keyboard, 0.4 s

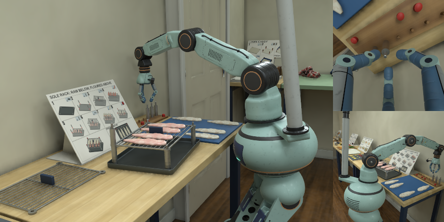R -126 375 1899, 0 100 -1, -100 0 2, 33, tips 0 -25 147, 21 12 146, -21 12 146. Base. Camera 495, -1 23 97, 100 4 0

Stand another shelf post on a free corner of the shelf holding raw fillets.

> d1 f1 w6
